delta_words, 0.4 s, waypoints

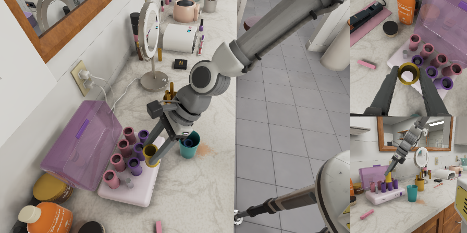R -60 436 220, -53 81 -23, -40 0 92, 39. Camera 1484, 1 79 61, 100 -1 0

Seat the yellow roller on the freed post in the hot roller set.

R left 69 down 13 near 46 ccw 10 close 38
